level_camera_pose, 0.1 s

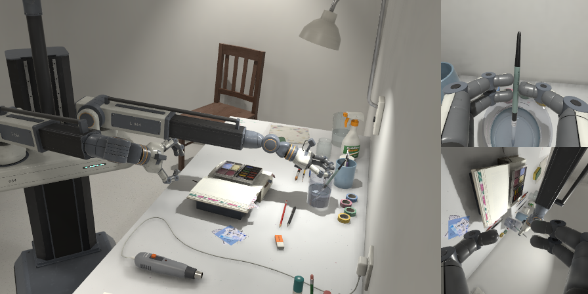R -110 636 1219, 65 46 60, 7 -83 56, 40, tips 0 -29 129, 12 28 130, -12 28 131. L 424 737 1369, 91 33 -26, -27 0 -96, 5, tips 0 14 130, 12 -9 131, -12 -9 130. Camera 872, 1 43 90, 100 -3 0
R472659555565546560507417556040t500500500i500500500m500500500 L606684592591533474473500404005t500500500i500500500m500500500

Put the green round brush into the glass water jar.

R472659555565546560507417556041t500500501 L606684592591533474473500404021t500507500i500491500m500490500
